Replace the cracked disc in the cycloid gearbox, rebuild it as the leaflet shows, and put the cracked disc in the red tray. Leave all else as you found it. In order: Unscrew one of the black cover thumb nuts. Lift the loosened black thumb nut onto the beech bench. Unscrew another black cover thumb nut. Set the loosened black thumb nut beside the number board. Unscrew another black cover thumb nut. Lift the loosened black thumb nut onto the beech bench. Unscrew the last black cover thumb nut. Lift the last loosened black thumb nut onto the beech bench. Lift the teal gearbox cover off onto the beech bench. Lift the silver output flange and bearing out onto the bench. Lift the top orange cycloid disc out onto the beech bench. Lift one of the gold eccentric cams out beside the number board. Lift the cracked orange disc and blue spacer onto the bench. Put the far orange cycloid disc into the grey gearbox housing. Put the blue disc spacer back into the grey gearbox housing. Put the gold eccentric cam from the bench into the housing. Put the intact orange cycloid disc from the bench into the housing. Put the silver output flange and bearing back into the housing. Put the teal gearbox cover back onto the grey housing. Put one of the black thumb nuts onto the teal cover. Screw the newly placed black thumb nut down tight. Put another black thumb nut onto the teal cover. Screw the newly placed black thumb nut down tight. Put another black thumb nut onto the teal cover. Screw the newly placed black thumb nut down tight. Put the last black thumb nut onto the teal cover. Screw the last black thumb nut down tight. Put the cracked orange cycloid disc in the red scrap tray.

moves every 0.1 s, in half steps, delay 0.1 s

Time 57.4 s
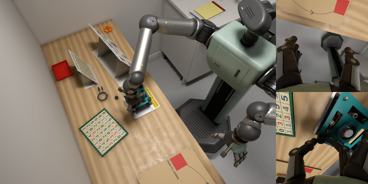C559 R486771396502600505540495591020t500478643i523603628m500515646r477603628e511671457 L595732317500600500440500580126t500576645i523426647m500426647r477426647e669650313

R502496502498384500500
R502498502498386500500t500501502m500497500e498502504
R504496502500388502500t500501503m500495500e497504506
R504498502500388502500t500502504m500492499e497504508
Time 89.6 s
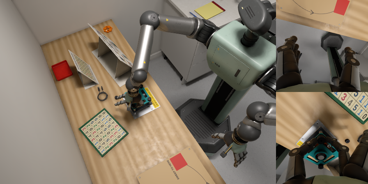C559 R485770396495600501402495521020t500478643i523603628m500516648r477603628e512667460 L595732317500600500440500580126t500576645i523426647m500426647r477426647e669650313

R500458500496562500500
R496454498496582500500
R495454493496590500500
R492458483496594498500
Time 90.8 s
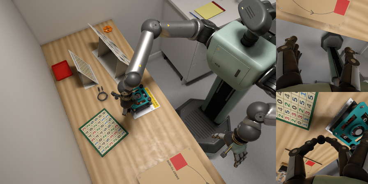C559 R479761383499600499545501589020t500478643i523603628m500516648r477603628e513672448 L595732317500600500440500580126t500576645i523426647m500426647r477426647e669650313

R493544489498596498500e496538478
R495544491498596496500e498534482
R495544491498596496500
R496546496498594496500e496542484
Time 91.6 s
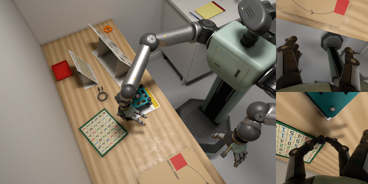C559 R476781378501600497595498468020t500478643i523603628m500516648r477603628e511689443 L595732317500600500440500580126t500576645i523426647m500426647r477426647e669650313

R500546500501590494500e499536490
R500538500500572496500e499532490
R502536502500552498500
R502530502500530500500
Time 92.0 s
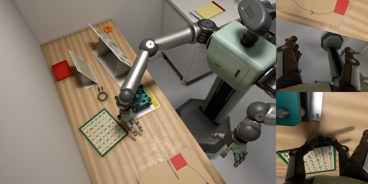C559 R476791378502600496557496418020t500478643i523603628m500516648r477603628e510697442 L595732317500600500440500580126t500576645i523426647m500426647r477426647e669650313

R502526504
R502514502
R502504502
Rt500501502m500497498
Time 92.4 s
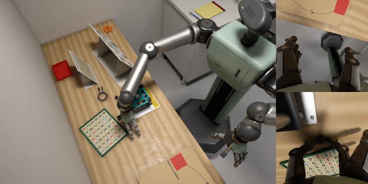C559 R476796378502600496546496411020t500478643i523603628m500516648r477603628e510701442 L595732317500600500440500580126t500576645i523426647m500426647r477426647e669649313

Rt500504502m500496498
R502500502500500498500t500503502
Rt500501499m500498500
Rt500500498m500499500
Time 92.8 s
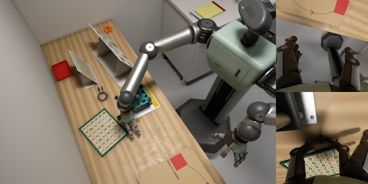C559 R476796378502600496546496411021t500478645i523603628m500517648r477603628e511701441 L595732317500600500440500580126t500576645i523426647m500426647r477426647e669649313

Rt500499498m500500501
Rm500501500
Rt500499499
R502496504t500497500m500504500
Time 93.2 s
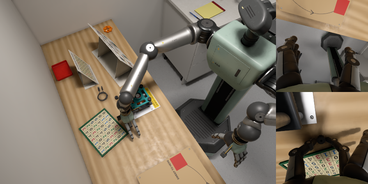C559 R476796378503600496546495411022t500477644i523603628m500517648r477603628e511701441 L595732317500600500440500580126t500576645i523426647m500426647r477426647e669649313

R502480504t500491500m500509499
R502458502t500491501m500511499
R506430505t500494501m500507499e499454508
R511410509m500503499e501434514
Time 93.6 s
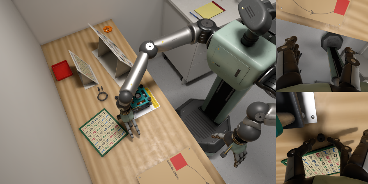C559 R476792378503600496546495411035t500471643i523603628m500524647r477603628e510699442 L595732317500600500440500580126t500576645i523426647m500426647r477426647e669649313

R518402518t500500501e502422526
R530404527500504500500t500501501e503420536
R542414540500522500500t500502501e503420551
R554424549502544500500t500503500e504428565
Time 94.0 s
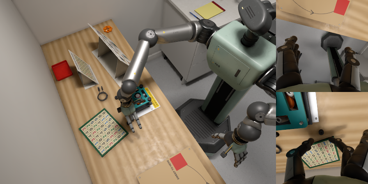C559 R479773381502600496545495411040t500469645i523603628m500526646r477603628e510683449 L595732317500600500440500580126t500576645i523426647m500426647r477426647e669650313

R565446558502566498500t500503500e502450568
R570466565502580498500e501464570
R574484567502588498500e499478570
R574500567500590500500e496498566
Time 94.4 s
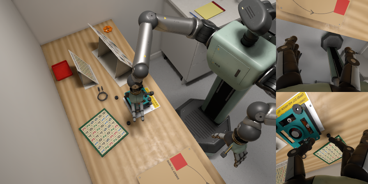C559 R493760393500600496501496400038t500471645i523603628m500527646r477603628e510670466 L595732317500600500440500580126t500576645i523426647m500426647r477426647e669650313

R571516561500584500500e497504554
R559528552500574498500e501502536
R537532534500552498500e496510518
R519530516500530500500e494516503
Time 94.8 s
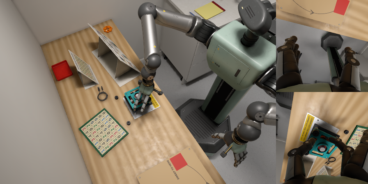C559 R507763406497600496443495418037t500472645i523603628m500527646r477603628e510669479 L595732317500600500440500580126t500576645i523426647m500426647r477426647e669650313

R508520505500514500500e494510497
hold
hold
R502498502
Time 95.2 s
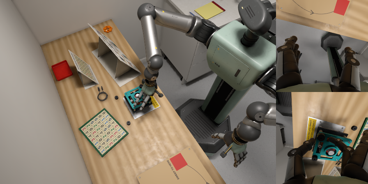C559 R509768407496600497432495427037t500472645i523603628m500527646r477603628e509671479 L595732317500600500440500580126t500576645i523426647m500426647r477426647e669649313

R502500502
R500512500
R500522500
R500516500
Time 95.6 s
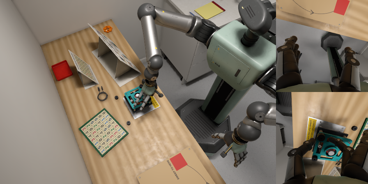C559 R509769407496600497432495427037t500472645i523603628m500527646r477603628e509672479 L595732317500600500440500580126t500576645i523426647m500426647r477426647e669649313

R502504502
hold
R502498502
Rt500507500m500491500
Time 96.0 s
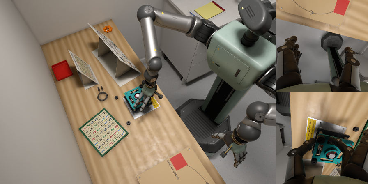C559 R510771407496600497432495427037t500472645i523603628m500527646r477603628e508673478 L595732317500600500440500580126t500576645i523426647m500426647r477426647e669649313

Rm500488501
Rm500488500
Rm500492500
Rt500504500
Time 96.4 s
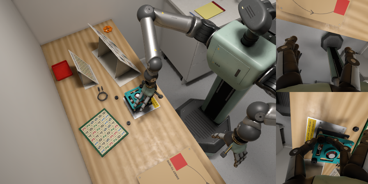C559 R509771407496600497432495427023t500477645i523603628m500517647r477603628e508673478 L595732317500600500440500580126t500576645i523426647m500426647r477426647e669649313

Rt500505500m500493499
Rt500507499m500490497
Rt500508498m500488496
Rt500508497m500486495
Rt500509496m500484493
Rm500482492
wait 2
R502498502500452500500
R504498500498406500500e504492504
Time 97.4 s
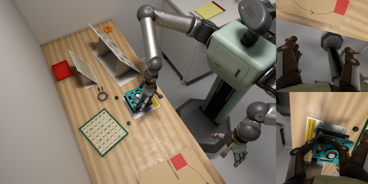C559 R509771407496600497432495427019t500478645i523603628m500514647r477603628e508673478 L595732317500600500440500580126t500576645i523426647m500426647r477426647e669649313

R504498502498388500500
R504498502500386500500e507484495
R504498502500384500500t500502500m500498499
R504498502500384500500m500497499
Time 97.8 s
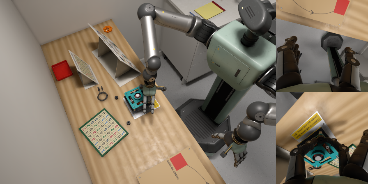C559 R510771407500600495502495400019t500478645i523603628m500514647r477603628e509671479 L595732317500600500440500580126t500576645i523426647m500426647r477426647e669650313

R504498502500384500500t500504500m500495498e497506494
R502498502500388500500t500505500m500492498
R502498504498384500500t500507499m500490497
R502498504498384502500t500508498m500488496e501496486
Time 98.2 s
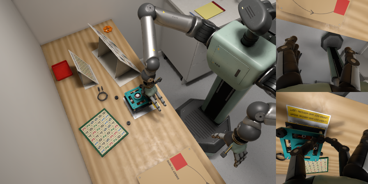C559 R510771407504600497576495436021t500477646i523603628m500516647r477603628e509670478 L595732317500600500440500580126t500576645i523426647m500426647r477426647e669650313

R504500504500386502500
R504500504500388500500
R502498504500384500500t500501498m500496498e504494480
R502498504500384500500m500494497e500502484
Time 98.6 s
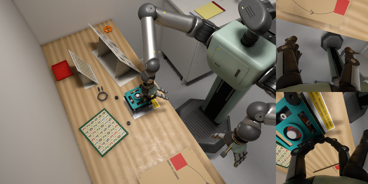C559 R510771408505600501599495515020t500478646i523603628m500515648r477603628e510668475 L595732317500600500440500580126t500576645i523426647m500426647r477426647e669649313

R500498504500388500500t500503497m500492497
R500500502498386500500t500505497m500490496
R500498502498386502500t500508497m500488496e505492484
R500496502498386502500t500509497m500487495
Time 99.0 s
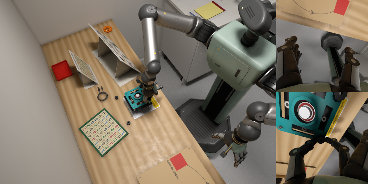C559 R510771408503600505553494585020t500477644i523603628m500515647r477603628e511667472 L595732317500600500440500580126t500576645i523426647m500426647r477426647e669649313

R500498502500388500500
R498498500500386500500e496508496
R500496500500384500500
R500498500498386500500t500503502m500498500
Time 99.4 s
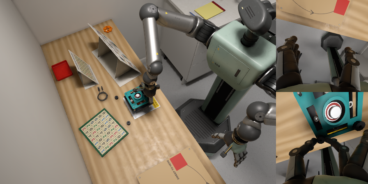C559 R510771408499600506471494595020t500477644i523603628m500514647r477603628e511666471 L595732317500600500440500580126t500576645i523426647m500426647r477426647e669650313

R500498500498386502500t500504502m500496500e497504508
R500498500498386500500t500506502m500495499
R500498500500386500500t500508501m500492498
R500500500500392500500t500508499m500489496
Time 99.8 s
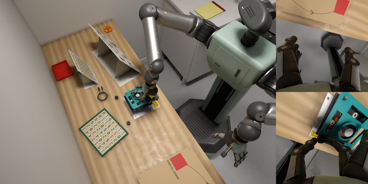C559 R509771408495600502409495541021t500478646i523603628m500516648r477603628e511666473 L595732317500600500440500580126t500576645i523426647m500426647r477426647e669649313

R500500502500432500500t500509497m500487495
R500500502500476500500
hold
Rt500500497m500497498
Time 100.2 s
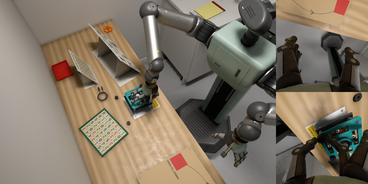C559 R509771408495600500401495490019t500478647i523603628m500516648r477603628e512665474 L595732317500600500440500580126t500576645i523426647m500426647r477426647e669649313

hold
Rt500501500m500499500
R502498502498508500500t500501501m500500501
R502496502500548500500m500501501
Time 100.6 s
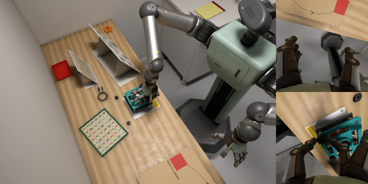C559 R509771408495600500401495491022t500476646i523603628m500516647r477603628e512665474 L595732317500600500440500580126t500576645i523426647m500426647r477426647e669649313

R502496504500592500500t500500501m500501500
R502496502500612500500m500501499e495512489
R502494502500618500500t500497500m500503499
R502494502502616500500t500495499m500507500
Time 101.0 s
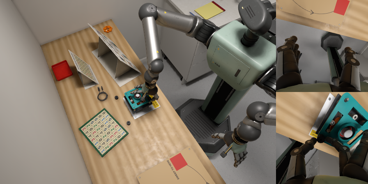C559 R509770408496600503416495555024t500476647i523603628m500517648r477603628e511667473 L595732317500600500440500580126t500576645i523426647m500426647r477426647e669649313

R502496502502618500500t500493498m500509500
R504498502500616500500t500496498m500507499e494516497
R504500502500618500500t500499499m500504499
R504500502500616500500t500501499e496514502
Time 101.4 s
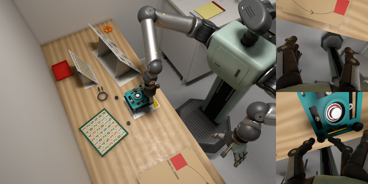C559 R510770408499600505488495599037t500470645i523603628m500525647r477603628e509670473 L595732317500600500440500580126t500576645i523426647m500426647r477426647e669649313

R502498502500618500500e502496500
R502498500500616500500
R504498500500614500500t500501500
R502500502502618500500e493520511
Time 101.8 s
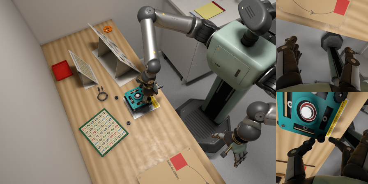C559 R510770408503600504568495573037t500472645i523603628m500526647r477603628e509672474 L595732317500600500440500580126t500576645i523426647m500426647r477426647e669650313

R502498502502618500500e499500508
R502498498500616500500e501496508
R502498498500616500500
R502500500500616498500
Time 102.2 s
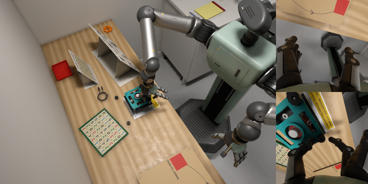C559 R510770408505600500600495494037t500472645i523603628m500526647r477603628e508673477 L595732317500600500440500580126t500576645i523426647m500426647r477426647e669649313

R500498500500618500500e495516512
R500498502500618500500
R500498500500616500500e501494506
R500500502500616500500
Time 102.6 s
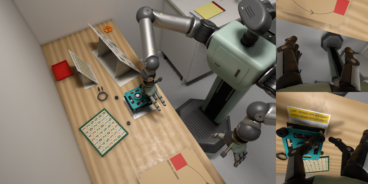C559 R510770407503600496559495419037t500472645i523603628m500526647r477603628e507677480 L595732317500600500440500580126t500576645i523426647m500426647r477426647e669650313

R500498500500616500500e500500498
R500502502500616500500
R500502502500616500500e503492490
R500504502500616500500
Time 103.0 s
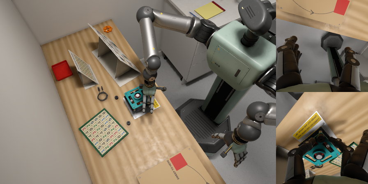C559 R510770407499600496477495403037t500472645i523603628m500526647r477603628e507677481 L595732317500600500440500580126t500576645i523426647m500426647r477426647e669650313

R500502502500610500500e499500488
R502502502500566500500
R502500502500522500500
hold
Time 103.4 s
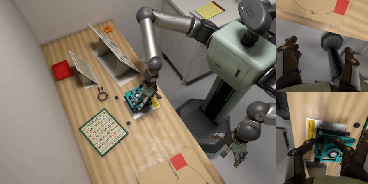C559 R509771407496600497424495435037t500472645i523603628m500526647r477603628e508676479 L595732317500600500440500580126t500576645i523426647m500426647r477426647e669650313

hold
Rt500507500m500492500
Rm500488500
Rm500488500
hold
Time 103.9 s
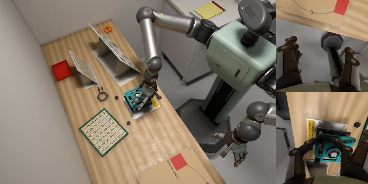C559 R509771407496600497424495435028t500476645i523603628m500521647r477603628e507676479 L595732317500600500440500580126t500576645i523426647m500426647r477426647e669650313

Rt500505500m500495500
Rt500506499m500492498
Rt500508499m500490498
Rt500509497m500487496
Rt500510497m500485495
Rt500511496m500483493
Rt500511495m500483492
hold
R502498500500492500500
